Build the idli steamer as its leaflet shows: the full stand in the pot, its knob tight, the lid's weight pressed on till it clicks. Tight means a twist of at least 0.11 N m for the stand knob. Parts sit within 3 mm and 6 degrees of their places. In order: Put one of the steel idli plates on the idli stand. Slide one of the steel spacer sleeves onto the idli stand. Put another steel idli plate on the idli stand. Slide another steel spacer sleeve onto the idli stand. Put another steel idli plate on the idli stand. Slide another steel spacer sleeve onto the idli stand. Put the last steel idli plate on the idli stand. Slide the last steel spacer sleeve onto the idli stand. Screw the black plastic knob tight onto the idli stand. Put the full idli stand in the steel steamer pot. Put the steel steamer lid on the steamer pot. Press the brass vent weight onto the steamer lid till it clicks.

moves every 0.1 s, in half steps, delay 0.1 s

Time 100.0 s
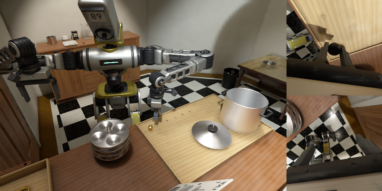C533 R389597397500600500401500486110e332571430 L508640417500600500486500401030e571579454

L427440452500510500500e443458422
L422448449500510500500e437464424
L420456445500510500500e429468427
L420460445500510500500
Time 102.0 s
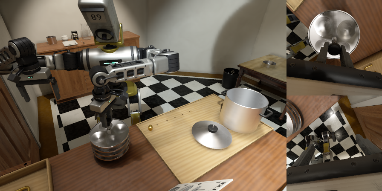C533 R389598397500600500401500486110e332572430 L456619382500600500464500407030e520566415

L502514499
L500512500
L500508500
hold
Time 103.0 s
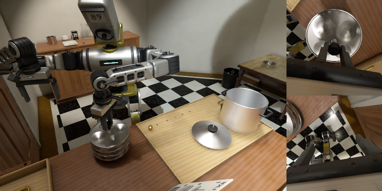C533 R389597397500600500401500486110e332571430 L456623382500600500462500407030e521568415

L501504502500606500500e504508499
L500504500500610500500
L500504500500612500500
L500504500500612500500
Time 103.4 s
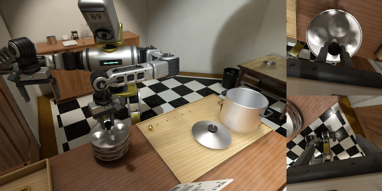C533 R389597397500600500401500486110e332571430 L456623382500600500411500453030e521570414

L500504500500612500500e502510499
L498504501500612500500
L498504501500612500500
L498504501500612500500e502510499
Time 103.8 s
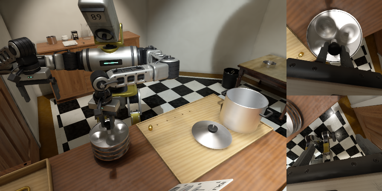C533 R389598397500600500401500486110e332572430 L456623382500600500406500533030e521572414

L498504501500610500500
L498502501500610500500
L498502501500612500500e499508498
L498504501500612500500
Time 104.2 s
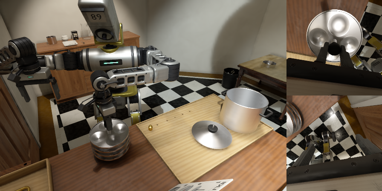C533 R389597397500600500401500486110e332571430 L456623382500600500458500591030e521574414

L498502501500612500500
L498502501502612499500e497502499
L498502501500612500500
L499502503500610500500
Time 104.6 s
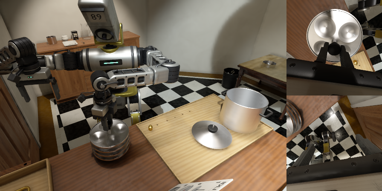C533 R389598397500600500401500486110e332571430 L456623382500600500538500592030e521575414

L499502503500610500500
L499502503500610500500e496504498
L499502503502610499500
L499502503502610499500
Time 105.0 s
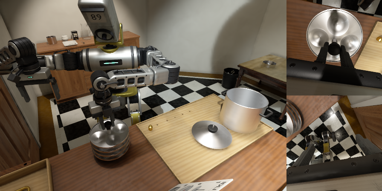C533 R389597397500600500401500486110e332572430 L456623382500600500593500536030e521577413

L501502502500612500500e499506498
L501502502500612500500
L501502502500610500500
L501502502500602500500e500500500
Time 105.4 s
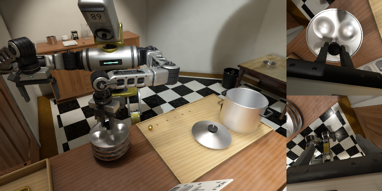C533 R389597397500600500401500486110e332571430 L456623382500600500590500456030e521578413

L501502502500564500500
L501502502500524500500
hold
hold
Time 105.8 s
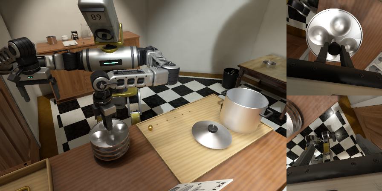C533 R389597397500600500401500486110e332572430 L456623382500600500558500419030e521578413

L501502502502498499516
hold
L500502500500500500500
hold
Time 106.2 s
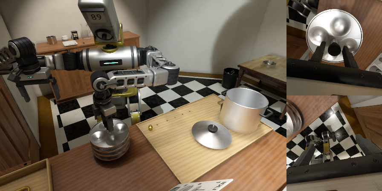C533 R389597397500600500401500486110e332571430 L456624383500600501558500419046e521578413

L502500499500492500500
L500500500500452500500
L500500500500412500500
L500500500500392500500
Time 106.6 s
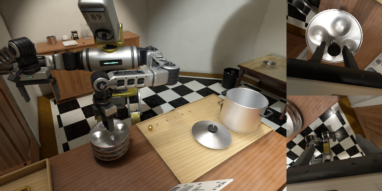C533 R389597397500600500401500486110e332571430 L456624382500600500563500422046e521578413

L500498500500388500500e497490499
L500500500500388500500
L500500500499388498500
L500500500500388500500
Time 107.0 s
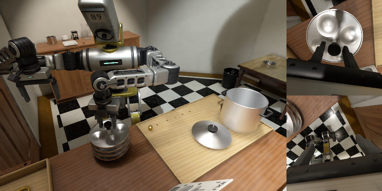C533 R389597397500600500401500486110e332571430 L456624382500600500600500500046e521577413

L500498500500388500500e501488502
L502500499500388500500
L500500500500388500500
L500500500500388500500
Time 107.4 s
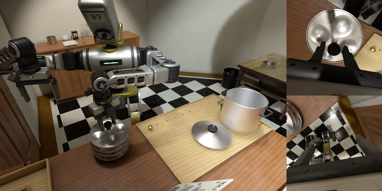C533 R389597397500600500401500486110e332571430 L456624382500600500567500574046e521576414

L500500500502388499500e498490501
L500500500500388500500
L500500500500388500500
L500500500500388500500
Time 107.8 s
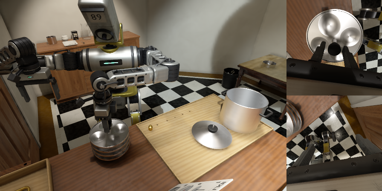C533 R389597397500600500401500486110e332571430 L456624382500600500491500600046e521574414

L500500500500386500500e498488501
L500500500500388500500
L500498500500388500500
L500498500500388500500
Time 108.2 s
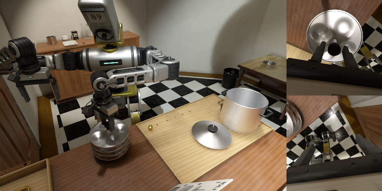C533 R389597397500600500401500486110e332571430 L456624382500600500420500560046e521573414

L500500500500388500500e502488503
L500500500500388500500
L500500500500388500500
L500500500500388500500
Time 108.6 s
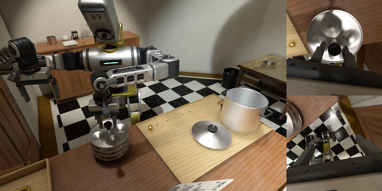C533 R389598397500600500401500486110e332572430 L456624382500600500402500482046e521571414

L500500500500388500500e502488503
L500500500500388500500
L500500500500388500500
L500500500500388500500e501484504
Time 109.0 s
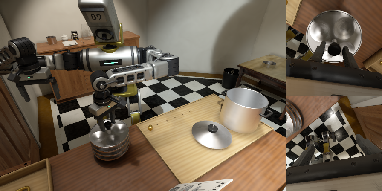C533 R389597397500600500401500486110e332571430 L456623382500600500447500415046e520569415

L500498500500394500500
L500498500498434501500
L500500500500476500500
L500500500500496500500
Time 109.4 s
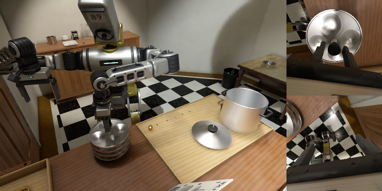C533 R389597397500600500401500486110e332572430 L456623382500600500514500401046e520567415

hold
L500500500
L500500500500500500460
L500500500500500500460
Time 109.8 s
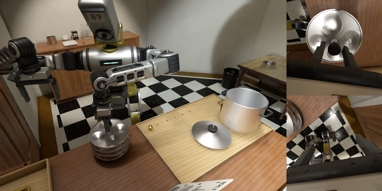C533 R389597397500600500401500486110e332572430 L456623382500600500515500401046e520567415

L500500500500500500469
hold
L500500500500508500500
L500502500500546500500
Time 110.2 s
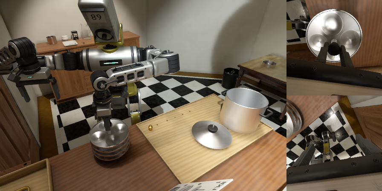C533 R389597397500600500401500486110e332572430 L456623382500600500515500401030e520567415

L500502500500588500500
L500502500500608500500e501510497
L500502500500612500500
L500502500500612500500
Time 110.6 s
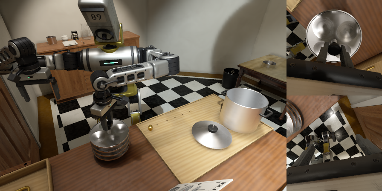C533 R389597397500600500401500486110e332571430 L456623382500600500454500411030e521568415

L500502500500612500500
L500502500500612500500e502510499
L500502500500612500500
L500502500500612500500
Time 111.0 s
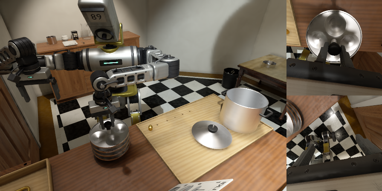C533 R389598397500600500401500486110e332571430 L456623382500600500403500474030e521571414

L500502500500612500500e499508498
L500502500500612500500
L501502502500612500500
L501502502500612500500e499506498
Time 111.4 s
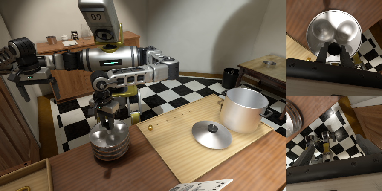C533 R389597397500600500401500486110e332571430 L456623382500600500416500554030e521573414

L500502500500612500500
L500502500500614500500
L502502499500614500500e499506498
L502502499500612500500
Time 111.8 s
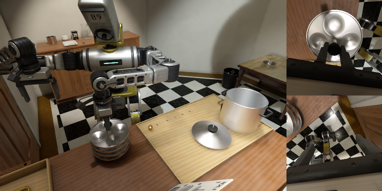C533 R389597397500600500401500486110e332572430 L456623382500600500483500599030e521575414

L502502499500612500500
L502504499500612500500e503504501
L502504499500612500500
L502504499500612500500
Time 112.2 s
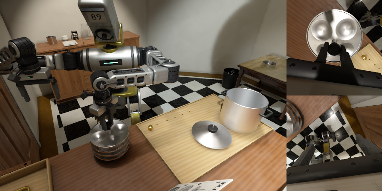C533 R389597397500600500401500486110e332571430 L456624382500600500562500579030e521576414

L502504499500612500500
L502504499500612500500e503504501
L502504499500612500500
L502504499500612500500
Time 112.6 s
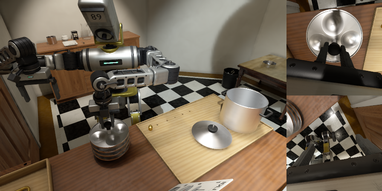C533 R389597397500600500401500486110e332571430 L456624382500600500600500508030e521577413

L502504499500612500500
L500504500500612500500e500502500
L500504500500604500500
L500504500500566500500
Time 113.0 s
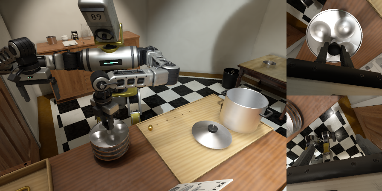C533 R389597397500600500401500486110e332571430 L456624382500600500574500432030e521578413

hold
L500504500500504500500
hold
hold
